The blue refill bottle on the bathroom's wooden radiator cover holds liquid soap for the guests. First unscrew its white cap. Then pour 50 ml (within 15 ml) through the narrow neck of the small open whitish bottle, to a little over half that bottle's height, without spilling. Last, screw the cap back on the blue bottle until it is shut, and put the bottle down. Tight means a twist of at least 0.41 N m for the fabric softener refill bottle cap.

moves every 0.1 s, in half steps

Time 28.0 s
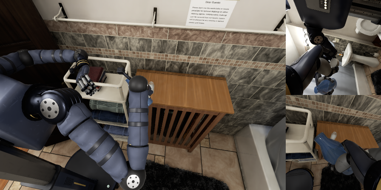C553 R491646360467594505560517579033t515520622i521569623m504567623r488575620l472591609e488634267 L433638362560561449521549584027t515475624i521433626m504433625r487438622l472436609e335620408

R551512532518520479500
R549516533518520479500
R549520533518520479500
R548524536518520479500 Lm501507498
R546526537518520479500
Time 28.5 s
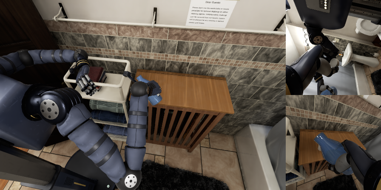C553 R505652370487596525574492567033t515520622i521569623m504567623r488575620l472591609e484640268 L433638362560562449521549584027t515475624i521433625m504433625r487438622l472436609e335620408

R546530537518520479500
R545534535518520479500
R543536536518520479500t504542487i499480496e475538517
R542538537518520479500e472546524
R540542538518520479500e460556532
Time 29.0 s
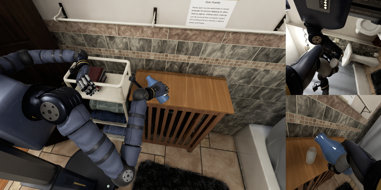C553 R519661380511590541581468549034t515520622i520570624m504567623r488575620l472591609e478650272 L433638362560562449521549584027t515475624i521433625m504433625r487438622l472436609e335620408

R537546537518520477500e450562539
R535546536516518478500
R528544533515516481500
R519532524513512486500
R510520515509508491500
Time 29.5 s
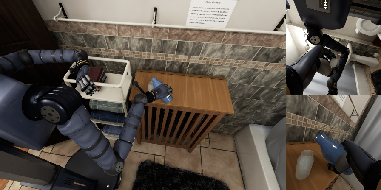C553 R528672389531581550580450532033t515520622i520570624m504567623r488575620l472591609e465664283 L433638362560562449521549584027t515475624i521433625m504433625r487438622l472436609e335620408

R504508507
hold
hold
hold
hold
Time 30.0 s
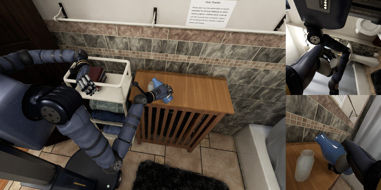C553 R528673389532580550580448531033t515520622i520570624m504567623r488575620l472591609e463666285 L433638362560562449521549584027t515475624i521433625m504433625r487438622l472436609e335620408

hold
R497498499
hold
hold
hold
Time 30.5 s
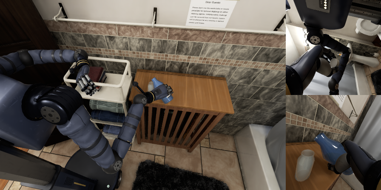C553 R528673389532580550580448531033t515520622i520570624m504567623r488575620l472591609e463666285 L433638362560561449521549584027t515475624i521433625m504433625r487438622l472436609e335620408

R499500498495500496500
R501502497490500489500
R503502494482500482500t503542486m501491496
R505500493476498476500
R505494493473498474500
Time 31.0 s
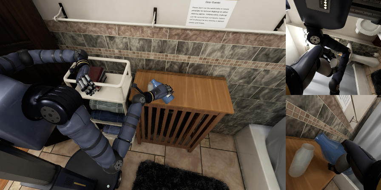C553 R530673388544581539572442539033t515520622i520570624m504567623r488575620l472591609e463666285 L433638362560561449521549584027t515475624i521433625m504433625r487438622l472436609e335620408

R503486494474500475500
R502484495481500481500
R501488497486500487500
hold
hold
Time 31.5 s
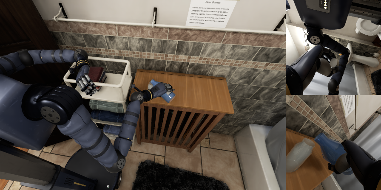C553 R531671386554579528564439547033t515520622i520570624m505567623r488575620l472591609e466665285 L433638362560561449521549584027t515475624i521433625m504433625r487438622l472436609e335620408

hold
R499496498499500498500
R499496498496500497500
R499494498493500495500t506548480i500471490m500488496r500495500l500497501e512494501
R500490500491500491500
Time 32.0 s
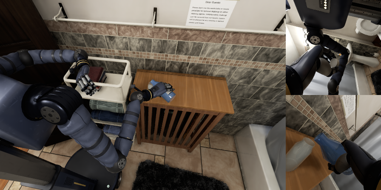C553 R531670386557578525562439549031t515521621i520568623m504566624r487575620l472590609e467664285 L433638362560561449521549584027t515475624i521433625m504433625r487438622l472436609e335620408

R500488500490500489500
R500488500491500491500
R497490499492500493500 Li499513497m501507497
R497494499495500496500
hold
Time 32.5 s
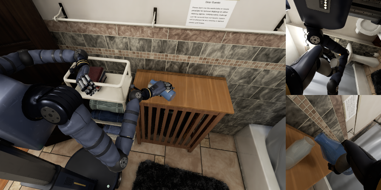C553 R531668386562576521558438553031t515521621i520567622m504566624r487575621l472590609e469664286 L433638362560561449521549584027t515475624i521433626m505433625r487438622l472436609e335620408

hold
hold
hold
hold
hold
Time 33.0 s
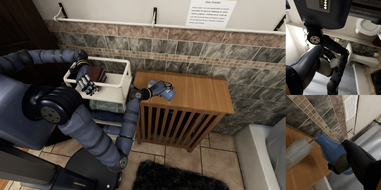C553 R531668386562576521558438553031t515521621i520567622m504566624r487575621l472590609e469664286 L433638362560561449521549584027t515475624i521433626m505433625r487438622l472436609e335620408

hold
hold
hold
R500496500497500499500
hold
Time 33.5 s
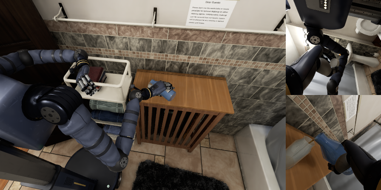C553 R531668386562576520558439554031t515521621i520567622m504566624r487575621l472590609e469664286 L433638362560561449521549584027t515475624i521433626m505433625r487438622l472436609e335620408

R498496501
R497496499499500498500
hold
hold
hold
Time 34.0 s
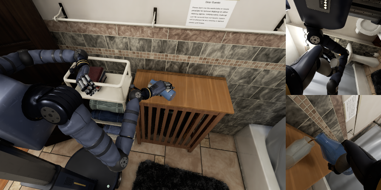C553 R531668386563575519557438554031t515521621i520567622m504566624r487575621l472590609e469663286 L433638362560561449521549584027t515475624i521433626m505433625r487438622l472436609e335620408

hold
hold
hold
hold
hold
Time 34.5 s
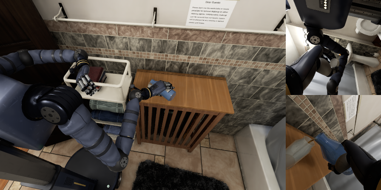C553 R531668386563576519558438554031t515521621i520567622m504566624r487575621l472590609e469663286 L433638362560561449521549584027t515475624i521433626m505433625r487438622l472436609e335620408

hold
hold
hold
R498496501499500498500
hold
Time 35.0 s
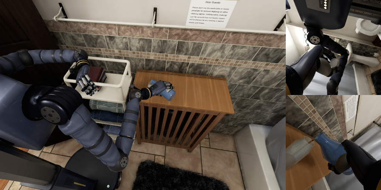C553 R531668386563575519557438554031t515521621i520567622m504566624r487575621l472590609e469664286 L433638362560561449521549584027t515475624i521433626m505433625r487438622l472436609e335620408

R497496499497500499500
hold
R500498500
hold
hold
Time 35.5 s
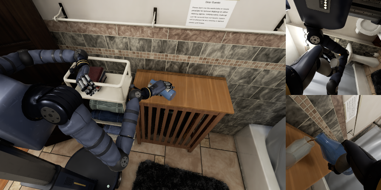C553 R531668386563575518557439555031t515521621i520567622m504566624r487575621l472590609e470663286 L433638362560561449521549584027t515475624i521433626m505433625r487438622l472436609e335620408

hold
hold
hold
hold
hold
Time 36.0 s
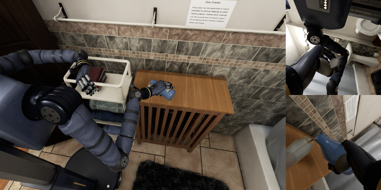C553 R531667386563575518557439555031t515521621i520567622m504566624r487575621l472590609e470663286 L433638362560561449521549584027t515475624i521433626m505433625r487438622l472436609e335620408

Lt503480495m500507497
hold
hold
hold
R497496499499500498500
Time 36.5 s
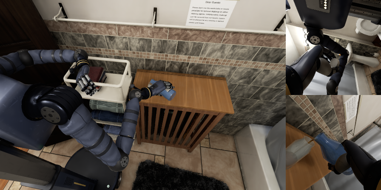C553 R531667386563575518557439555031t515521621i520567622m504566624r487575621l472590609e470663286 L433638362560561449521549584027t516475624i521433626m504433624r487438622l472436609e335620408

hold
hold
hold
Lt500480494i500513496m500506498
hold
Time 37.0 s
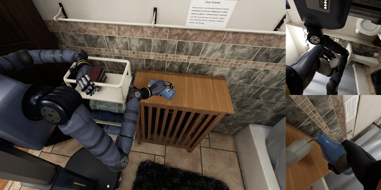C553 R531667386564575518556438555031t515521621i520567622m504566624r487575621l472590609e469663286 L433638362560561449521549584027t516475624i521433626m504433624r487438622l472436609e335620408

hold
hold
hold
hold
hold
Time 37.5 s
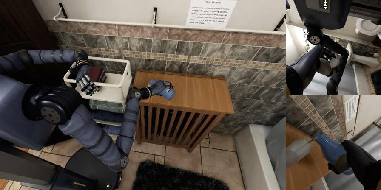C553 R531667386564575518556438555031t515521621i520567622m504566624r487575621l472590609e469663286 L433638362560561449521549584027t515475624i521433626m504433625r487438622l472436609e335620408

R500496500497500499500
hold
R499496498499500498500
R497496499499500498500
hold
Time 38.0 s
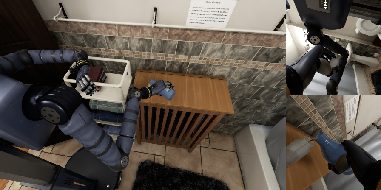C553 R531667386565574517556438556031t515521621i520567622m504566624r487575621l472590609e470663286 L433638362560561449521549584027t515475624i521433626m504433625r487438622l472436609e335620408

hold
hold
hold
hold
hold
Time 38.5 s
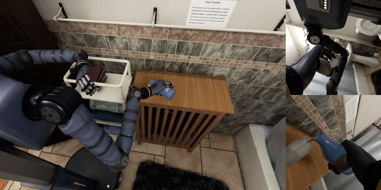C553 R531667386565574517556438556031t515521621i520567622m504566624r487575621l472590609e470663286 L433638362560561449521549584027t515475624i521433626m504433625r487438622l472436609e335620408

hold
hold
hold
hold
hold
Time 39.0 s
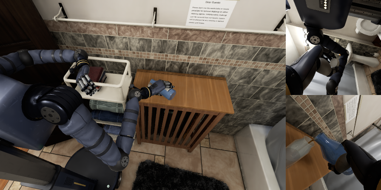C553 R531667386565574517556438556031t515521621i520567622m504566624r487575621l472590609e470663286 L433638362560561449521549584027t515475624i521433626m504433625r487438622l472436609e335620408

hold
hold
hold
hold
hold
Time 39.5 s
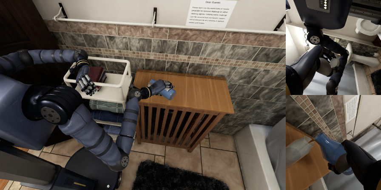C553 R531667386565574517556438556031t515521621i520567622m504566624r487575621l472590609e470663286 L433638362560561449521549584027t515475624i521433626m504433625r487438622l472436609e335620408

hold
hold
hold
hold
hold
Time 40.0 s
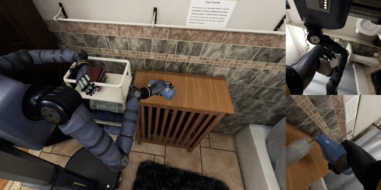C553 R531667386565574517556438556031t515521621i520567622m504566624r487575621l472590609e470663286 L433638362560561449521549584027t515475624i521433626m504433625r487438622l472436609e335620408

hold
hold
hold
hold
hold
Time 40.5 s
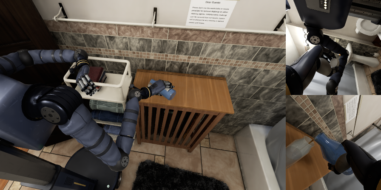C553 R531667386565574517556438556031t515521621i520567622m504566624r487575621l472590609e470663286 L433638362560561449521549584027t515475624i521433626m504433625r487438622l472436609e335620408

hold
hold
hold
hold
hold
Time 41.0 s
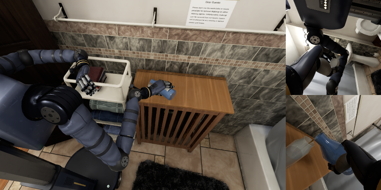C553 R531667386565574517556438556031t515521621i520567622m504566624r487575621l472590609e470663286 L433638362560561449521549584027t515475624i521433626m504433625r487438622l472436609e335620408

hold
hold
hold
hold
R500504500505500504500
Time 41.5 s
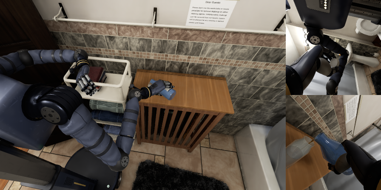C553 R531667386565574517556438556031t515521621i520567622m504566624r487575621l472590609e470663286 L433638362560561449521549584027t515475624i521433626m504433625r487438622l472436609e335620408

R499510498510500511500
R499516498515500515500e490504494
R498516501518500518500e487504493
R498516501519500519500e487504496
R496512502517500516500e487506496
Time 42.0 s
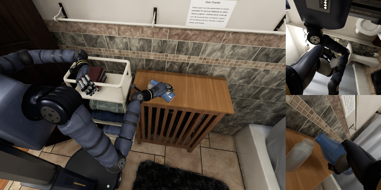C553 R531671387553580529565440546031t515521621i520567622m504566624r487575621l472590609e467664285 L433638362560561449521549584027t515475624i521433626m504433625r487438622l472436609e335620408

R498510501514500513500e489506497
R498508501510500511500e492504497
R498504501508500507500e495500498
R497500499
R497498499501500502500 L499500498
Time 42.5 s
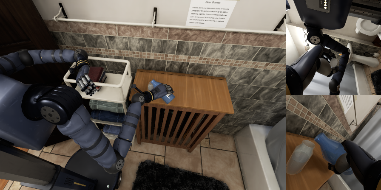C553 R530673387547581535569441542031t515521621i520567622m504566624r487575621l472590609e465665285 L433638362560561449521549584027t515475624i521433626m504433625r487438622l472436609e335620408

hold
hold
hold
hold
hold
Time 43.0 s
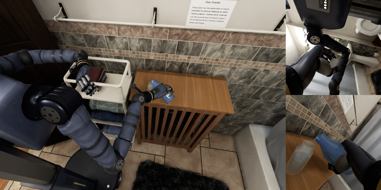C553 R530673387547581535569441542031t515521621i520567622m504566624r487575621l472590609e465665285 L433638362560561449521549584027t515475624i521433626m504433625r487438622l472436609e335620408

hold
hold
hold
hold
hold
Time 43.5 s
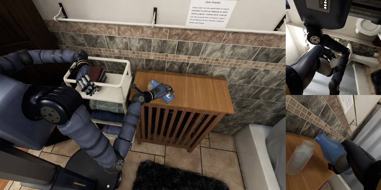C553 R530673387547581535569441542031t515521621i520567622m504566624r487575621l472590609e465665285 L433638362560561449521549584027t515475624i521433626m504433625r487438622l472436609e335620408

hold
hold
R500500500501500502500
R498502501508500507500
R495502503516500514500
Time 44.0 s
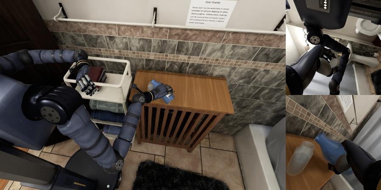C553 R530674388544581539572442539031t515521621i520567622m504566624r487575621l472590609e464665285 L433638362560561449521549584027t515475624i521433626m504433625r487438622l472436609e335620408

R493500504518500518500
R492496506518500518500
R492490506518500518500
R491486505516500519500
R490484498509498513500
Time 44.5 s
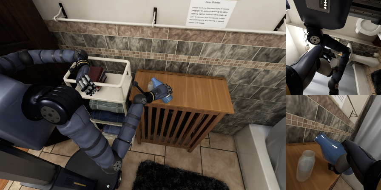C553 R527672390530580552581449530031t515521621i520567622m504566624r487575621l472590609e462666285 L433638362560561449521549584027t515475624i521433626m504433625r487438622l472436609e335620408

R488480490497494508500
R480470479489488510500e548460462
R472458472486484516500e561442453
R465452467482482518500e563434452
R459450465482480518500e556430455
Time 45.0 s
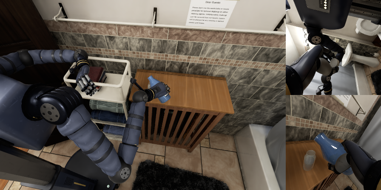C553 R520663383514588546581464545031t515521621i520567622m504566624r487575621l472590609e474655275 L433638362560561449521549584027t515475624i521433626m504433625r487438622l472436609e335620408

R456454462481480519500e547434460
R456456462481480519500e539438466
R454460463482480521500e533446472
R454462463482480521500
R454466463481478519500
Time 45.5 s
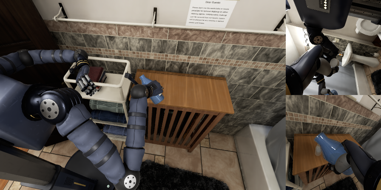C553 R506652372489595531576487564031t515521621i520567622m504566624r487575621l472590609e483640266 L433638362560561449521549584027t515475624i521433626m504433625r487438622l472436609e335620408

R452468464481478519500
R449472463481480519500
R449476463481480519500
R450480465481480519500
R450484465481478519500
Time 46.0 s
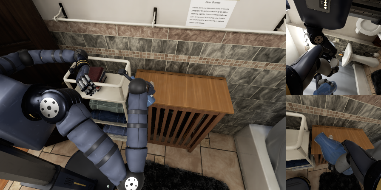C553 R492646362469594510562512578031t515521621i520567622m504566624r487575621l472590609e487633265 L433638362560561449521549584027t515475624i521433626m504433625r487438622l472436609e335620408

R449488468481478519500
R449492468482480518500
R448496469482480518500
R447498471481480519500e513484500
R448504473481480519500e514480502
